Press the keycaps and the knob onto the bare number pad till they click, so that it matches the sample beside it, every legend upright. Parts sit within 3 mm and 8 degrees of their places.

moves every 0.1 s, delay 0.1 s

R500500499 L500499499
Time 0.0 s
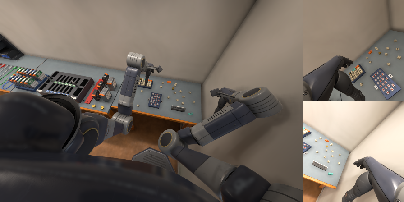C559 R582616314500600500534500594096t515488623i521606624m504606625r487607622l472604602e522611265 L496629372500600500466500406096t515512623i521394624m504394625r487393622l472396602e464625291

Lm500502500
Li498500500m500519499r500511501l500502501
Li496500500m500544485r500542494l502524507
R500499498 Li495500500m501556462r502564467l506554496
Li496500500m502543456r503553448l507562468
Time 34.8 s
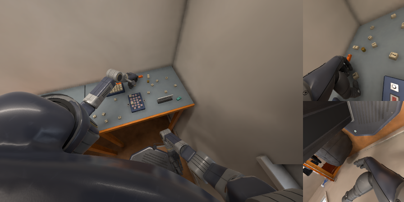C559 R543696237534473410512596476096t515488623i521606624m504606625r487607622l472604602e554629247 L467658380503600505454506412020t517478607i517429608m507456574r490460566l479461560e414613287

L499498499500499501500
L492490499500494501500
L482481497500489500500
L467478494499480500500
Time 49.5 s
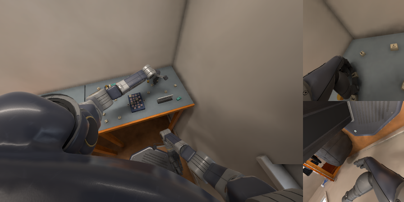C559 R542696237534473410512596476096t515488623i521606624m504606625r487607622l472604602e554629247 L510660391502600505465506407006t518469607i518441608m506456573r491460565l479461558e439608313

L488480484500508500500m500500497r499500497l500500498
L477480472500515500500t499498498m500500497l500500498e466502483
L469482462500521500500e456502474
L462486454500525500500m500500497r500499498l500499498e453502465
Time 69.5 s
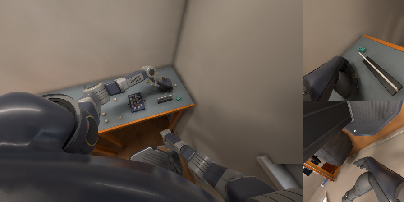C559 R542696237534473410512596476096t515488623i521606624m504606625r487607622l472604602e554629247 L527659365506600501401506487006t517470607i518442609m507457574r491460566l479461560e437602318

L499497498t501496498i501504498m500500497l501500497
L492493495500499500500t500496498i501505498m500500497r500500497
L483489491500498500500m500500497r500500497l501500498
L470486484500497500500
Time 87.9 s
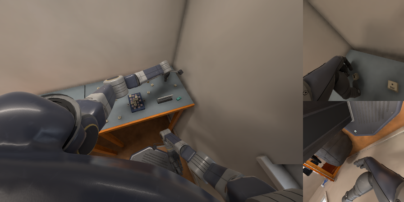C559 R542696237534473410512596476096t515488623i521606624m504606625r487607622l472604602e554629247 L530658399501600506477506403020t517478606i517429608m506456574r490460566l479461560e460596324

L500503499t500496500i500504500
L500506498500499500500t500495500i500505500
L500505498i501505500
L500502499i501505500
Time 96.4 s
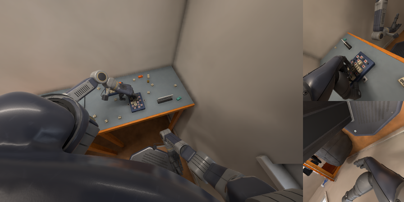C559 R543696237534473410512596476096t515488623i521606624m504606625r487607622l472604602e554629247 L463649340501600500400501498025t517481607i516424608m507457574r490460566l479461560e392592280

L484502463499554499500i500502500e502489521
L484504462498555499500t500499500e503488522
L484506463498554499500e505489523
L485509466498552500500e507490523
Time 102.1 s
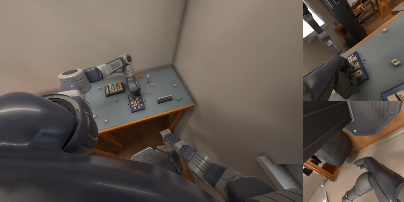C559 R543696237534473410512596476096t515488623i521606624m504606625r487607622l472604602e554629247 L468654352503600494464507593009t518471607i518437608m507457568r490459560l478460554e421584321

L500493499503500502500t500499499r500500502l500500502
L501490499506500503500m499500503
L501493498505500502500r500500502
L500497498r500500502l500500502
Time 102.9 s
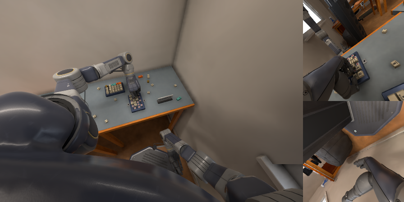C559 R543696237534473410512596476096t515488623i521606624m504606625r487607622l472604602e554629247 L468651352500600500464500593008t518469606i518437608m506457574r490459565l478460558e419582321

hold
Li501505500
Li501505500
Lt500499500i501505500
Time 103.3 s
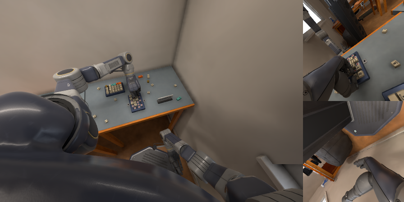C559 R543696237534473410512596476096t515488623i521606624m504606625r487607622l472604602e554629247 L468651353500600499464500593001t518465606i518441608m506457574r490460566l479461560e419582321

Lt500498500i500505500
Lt500497500i500504500
Lt500497500i500503500
Lt500496500
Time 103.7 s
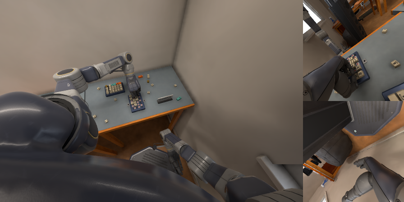C559 R543696237534473410512596476096t515488623i521606624m504606625r487607622l472604602e554629247 L468651353500600499464500593000t518462606i519447608m506457574r490460566l479461560e419582321

Lt500496500
Lt500496500
L500500499t500499499i501503498l500500499
Lt500499498i501504498m500500498r500500497l500500498
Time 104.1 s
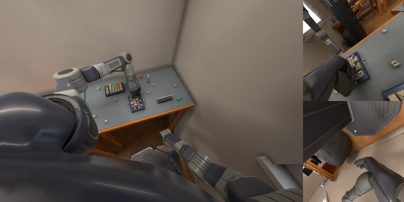C559 R543696237534473410512596476096t515488623i521606624m504606625r487607622l472604602e554629247 L468651353500600499464500593000t518459607i519447609m506457574r490460566l479461560e419582321

L501501499t500499498m500500497l500500497
Lr500500497
Lm500500497r500500497l500499498
L500501499m500500497l500499498
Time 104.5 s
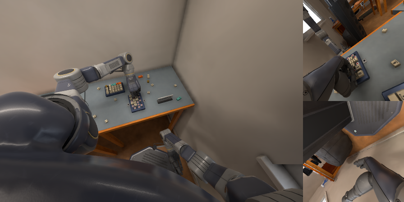C559 R543696237534473410512596476096t515488623i521606624m504606625r487607622l472604602e554629247 L468652353500600499464500593000t517460606i520449608m506457571r490460563l479461557e419583321

L500503499r500499498
L500507499
L501511498e503502501
L500515499501500500500t500497499i500503499
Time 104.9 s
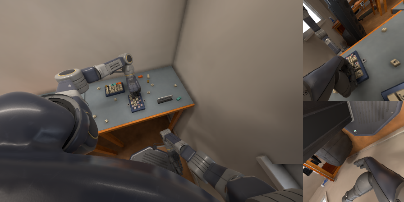C559 R543696237534473410512596476096t515488623i521606624m504606625r487607622l472604602e554629247 L468653353500600499464501593000t517461605i520449607m506457569r490459561l478460555e419583321

L500518499t501495499i500504499m500499498r499499498l500499498
L499518500m501500497r499500497
L500518500i500503501
Lm500500497r500499497l500499498
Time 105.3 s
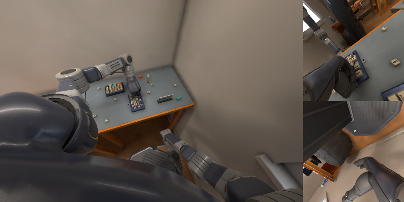C559 R543696238534473410512596476096t515488623i521606624m504606625r487607622l472604602e554629249 L468654354500600500464500593000t517461604i520450604m507456566r490459558l478459553e420583323

hold
L500515500
L500503500t500499502i499497503m500500502r500501502l501501501
L498489499t500508504i498486504m500500504r500503504l501502505
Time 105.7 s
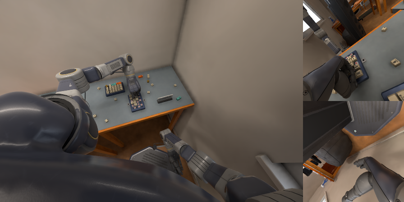C559 R543696238534473410512596476096t515488623i521606624m504606625r487607622l472604602e554629248 L468653353499600500464500593000t517461605i520450605m506456564r490458557l478458552e420583322

L492484494500498499500t499515501i497479502m500502506r500501505l501503505
L482485486500497499500t500515502m500500508r500501504l500501505e477493487
L467492476500495499500t500511501l500501504e467496477
L454498469499493499500t500505500r500500502l500500502e460500465
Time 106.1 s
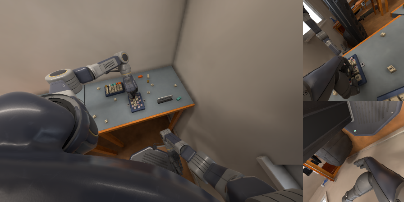C559 R542696237534473410512596476096t515488623i521606624m504606625r487607622l472604602e554629247 L460648347500600500460501592018t517476607i517430608m506457573r490460562l478461558e409581314

L444503463498492499500i500499500r500500502l501500502e457503453
L438506459498492499500r500500502e460502447
L435509457498492500500r500500502e465501442
L436511457498492500500r500500502e473500443
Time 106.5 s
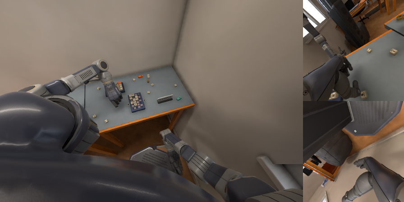C559 R543696237534473410512596476096t515488623i521606624m504606625r487607622l472604602e554629247 L438650333502600498450503587020t517478606i517429608m506456574r490460564l479461560e396582298

L442511461498492499500e481498451
L449511466498492499500e485488464
L462510475498494500500e490487478
L475508484499497501500e496495487
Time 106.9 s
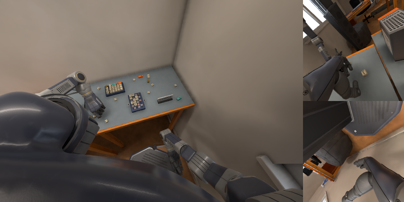C559 R543695237534473410512596476096t515488623i521606624m504606625r487607622l472604602e555629247 L413656316504600495440506580020t517478606i517429608m506456574r490460566l479461560e385578274

L489504492e499499494
hold
L500499499500500500500
hold
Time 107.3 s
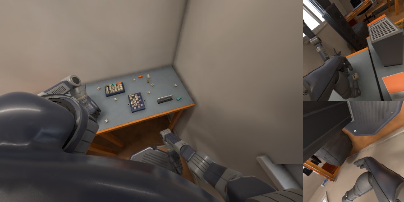C559 R543696237534473410512596476096t515488623i521606624m504606625r487607622l472604602e554629247 L410657314504600495439506579020t517478606i517429608m506456574r490460566l479461560e385578272

hold
L501503499500499500500t500496500i500504500
L502507500t500495500i500505500
L502506500500499500500
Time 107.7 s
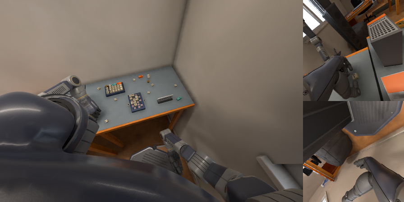C559 R543696237534473410512596476096t515488623i521606624m504606625r487607622l472604602e554629248 L410659315504600495438506579016t517475607i517432608m506456574r490460566l479461560e385579273

Lt500497500i500505500
L500500499i500505500
Lt500498500
Lt501498500i501505500
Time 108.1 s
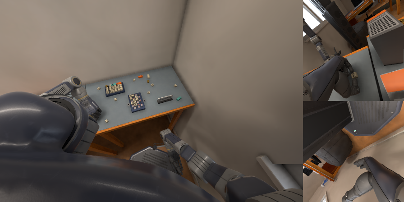C559 R543696237534473410512596476096t515488623i521606624m504606625r487607622l472604602e554629247 L410660315504600495438506578010t517472607i518437608m506456574r490460566l479461560e385580273

Lt501497500i501505500
Lt500496500i500505500
Lt500496500i501505500
Lt500501500i500501500
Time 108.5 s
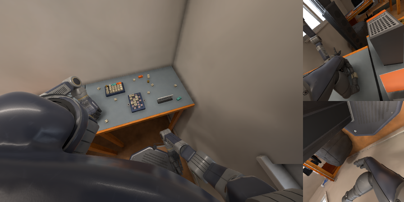C559 R543696237534473410512596476096t515488623i521606624m504606625r487607622l472604602e554629247 L410660315504600495438506578006t518469607i518441608m506456574r490460566l479461560e385580273

Lt500499498i500503498m500500499r500500499l500500499
L501499499t500498498m500500497r500500497l500500497
L502496499t500496498i500504498
L509493501500501500500i501504498m500500497r500500497
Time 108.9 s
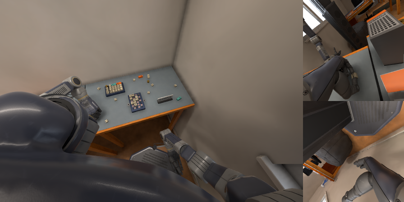C559 R543696237534473410512596476096t515488623i521606624m504606625r487607622l472604602e554629247 L410659315504600495438506578006t518469607i518441608m506456572r490460564l479461558e385580273

L519491504500503500500m500500497r500500497l501500497
L534489508500506500500m500500497e503498517
L548487512500509501500m500500497r500499498e506499527
L559486515500510500500m500500497r500499498l500499498e511502536
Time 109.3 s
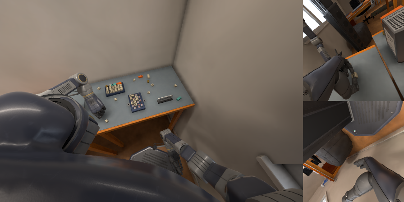C559 R543696237534473410512596476096t515488623i521606624m504606625r487607622l472604602e554629247 L424655319503600495445506583005t518468607i518440609m507456568r490460561l479461555e387579280

L565487517500510500500e517505542
L567489517500510500500e524506548
L567491517501511499500e530506549
L561493515501510499500e533505545
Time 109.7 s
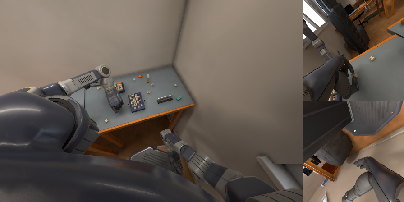C559 R543696237534473410512596476096t515488623i521606624m504606625r487607622l472604602e554629247 L452650326502600494459506591005t518468607i518440609m507456566r490459559l479460554e397581300

L553496512500509500500e534503540
L539502509500507500500
L525505506500505499500
L512503502
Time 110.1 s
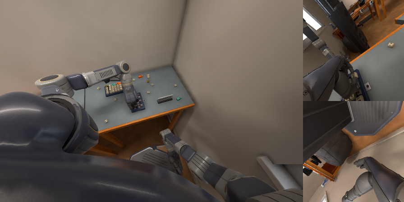C559 R542696237534473410512596476096t515488623i521606624m504606625r487607622l472604602e554629247 L469650331501600493469507595005t518468607i518440609m507456566r490459559l479460554e409583313

hold
L500500499
hold
L500500499501499500500
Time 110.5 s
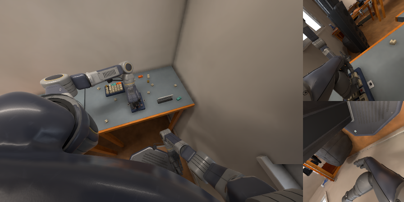C559 R543696237534473410512596476096t515488623i521606624m504606625r487607622l472604602e554629247 L470651331502600494470507595005t518468607i518440609m507456566r490459559l479460554e410583314

L500500500500496500500
L500501500499493500500
L501502500
L501503499500498500500
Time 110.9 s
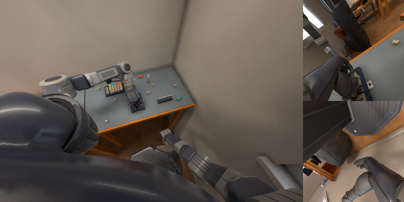C559 R543696237534473410512596476096t515488623i521606624m504606625r487607622l472604602e554629247 L470651332503600493463507593005t518468607i518440609m507456566r490459559l479460554e409584312

L501503499
L500503499
hold
hold
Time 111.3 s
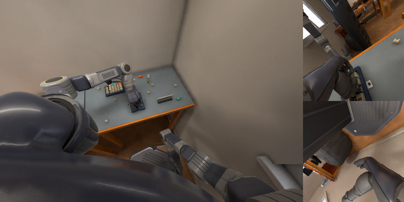C559 R543696237534473410512596476096t515488623i521606624m504606625r487607622l472604602e554629247 L470653332503600493463507593005t518468607i518440609m507456566r490459559l479460554e409585312

hold
L500500498
hold
hold
Lt500499499i501504498r500499500
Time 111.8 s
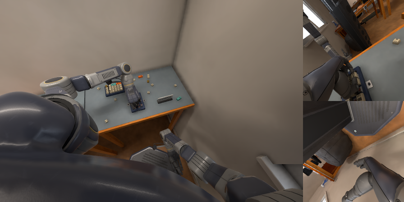C559 R543696237534473410512596476096t515488623i521606624m504606625r487607622l472604602e554629247 L470653332503600493463507593005t518468607i518440609m507456566r490459559l479460554e409585312

Lt500499500i500502499
Lt500501500i500499500r500501500
Lt500502500i499498500r500501500
Lt500503500i500497500
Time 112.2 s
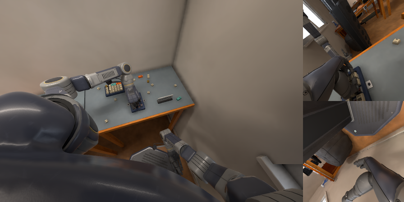C559 R543696237534473410512596476096t515488623i521606624m504606625r487607622l472604602e554629247 L470653332503600493463507593006t517469606i518439609m507456566r491460559l479460554e409585312

Li500498500
hold
L501499499
L501498499501500500500
L501495499504500501500
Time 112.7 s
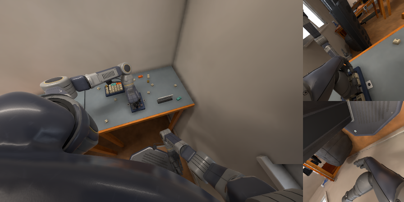C559 R543696237534473410512596476096t515488623i521606624m504606625r487607622l472604602e554629247 L470652332503600494463507593009t517471606i518437609m507456566r491460559l479460554e409585312

L500493498506500502500t500499500i499499499m500500502r500500502l500500502
L500495498505500502500m500500505l500500503
Lm500500506
Lt500499500m500500505r500500502l500500503
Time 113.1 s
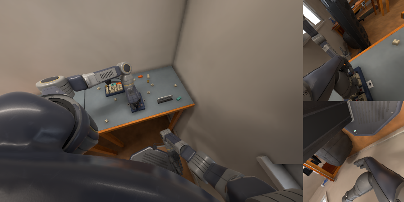C559 R543696237534473410512596476096t515488623i521606624m504606625r487607622l472604602e554629247 L470651332500600500463500593008t517470606i518436608m507456570r491460561l479460556e407583311

Lm500500504
Lt500496500i501504500r499500505l500501503
L501499499t500495500i501505500
L502500500i501505500
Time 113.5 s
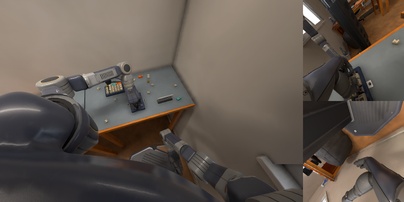C559 R543696237534473410512596476096t515488623i521606624m504606625r487607622l472604602e554629247 L470651332500600500463500593004t518467606i518439608m507456574r490460565l478461559e407583311

Li500505500r500500501
L501501499i500505500
Lt500499500i500505500
L500501499t500498500i501505500
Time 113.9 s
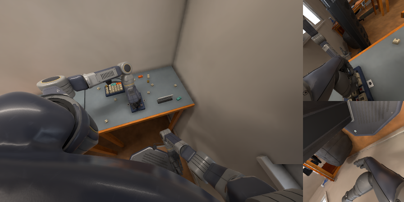C559 R543696237534473410512596476096t515488623i521606624m504606625r487607622l472604602e554629247 L470651332500600500463500593000t518464607i519444608m507456574r490460566l478461560e407584311

Lt500497500i501504500
L500501499t500497500
L500502499t500496500
L500503499t500496500e501498502
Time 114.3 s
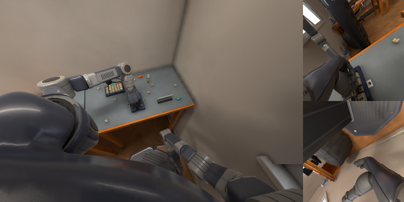C559 R543696237534473410512596476096t515488623i521606624m504606625r487607622l472604602e554629247 L470652332500600500463500593000t518461607i520448608m507456574r490460566l478461560e408584311

L501507499t500498499
L501512499t500498498i500503498m500500499r500500499l501500499
L500516499t501496497i501505497m500500497r500500497l501500497
L500519499i500504499
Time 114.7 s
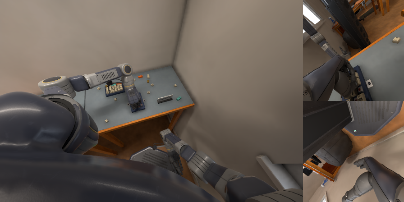C559 R543696237534473410512596476096t515488623i521606624m504606625r487607622l472604602e554629248 L470654333501600500463501593000t517461604i520450605m507456573r490460565l479461559e408584313

L499519500t501495500i500504501m500500497r500500497
Lm500500497r500500497l501500497
L499518501m500500497
Lm500500497r500500497
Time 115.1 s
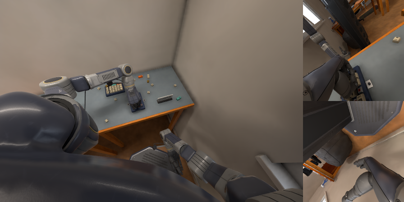C559 R542696238534473410512596476096t515488623i521606624m504606625r487607622l472604602e554629249 L470654333500600499463501593000t517462603i520450603m507456569r490460561l479461555e408585313

L499516501t501495501l500500498
L499503501t500500503i499497504m499500500r500499500l500499500
L498490501501498500500t500508505i498487505m500500502r500499503l500500502e495494499
L493485504500490500500t499514502i497480503m500499504r500500504l500500505e488492492
L486485505500480499500t500514502i498482501m500499504r500501503e481496482
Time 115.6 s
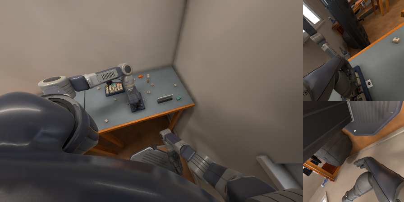C559 R543695237534473410512596475096t515488623i521606624m504606625r487607622l472604602e554629247 L470651332500600500461500592000t517465606i519443608m506456569r490460562l479460555e406582310

L475492509499466499500t500510501m500500505r500500502l500500503e473502467
L466500514499453499500t500505500r500500502e469508453
L459507518499447498500e471511445
L456510519499446498500e478513443
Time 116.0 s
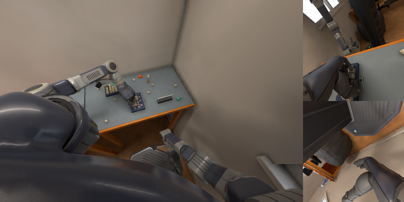C559 R543696237534473410512596476096t515488623i521606624m504606625r487607622l472604602e554629247 L458650338502600499417502556020t517477607i517429608m507456574r490460565l479461559e394585292

L457512519500446498500e485514444
L462513516501449498500e492514448
L472512511501460499500e497512461
L481510507501474499500e500508475
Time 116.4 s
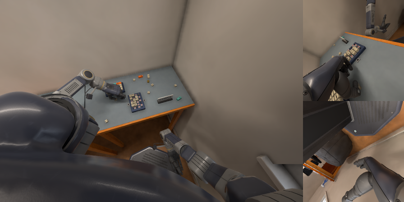C559 R543696237534473410512596476096t515488623i521606624m504606625r487607622l472604602e554629247 L440655346506600501402506481020t517478607i517429608m507456574r490460566l479461559e390591271

L491506504501487500500e501504489
hold
hold
hold
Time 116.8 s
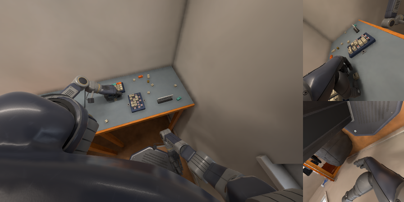C559 R543696237534473410512596476096t515488623i521606624m504606625r487607622l472604602e554629248 L437658348506600502407506465020t517478607i517429608m507456574r490460566l479461559e390592268

L500499498500500500500
hold
L501501499500501500500t500495500i500505500
L502505499500502500500
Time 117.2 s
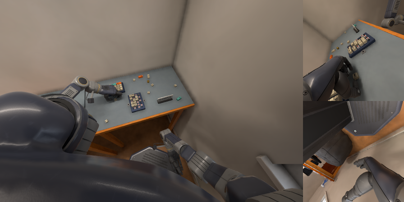C559 R543696237534473410512596476096t515488623i521606624m504606625r487607622l472604602e554629248 L437658348506600502407506465020t517478607i517429608m507456574r490460566l479461559e390592268

L501506498i500505500
L501503498i501505500
L500501499t500499500i500505500
Lt501498500i501505500
